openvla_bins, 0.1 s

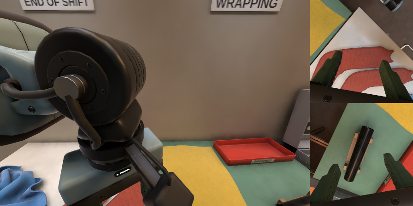R 390 144 232, -3 91 42, -70 -32 64, 72. L -48 168 187, -1 93 38, -86 19 -47, 62. Base. Head 0 22. Camera 1232, 0 -93 -37

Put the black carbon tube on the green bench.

138 137 135 129 150 137 150 137 142 133 129 110 120 110 128 128 128 128 128
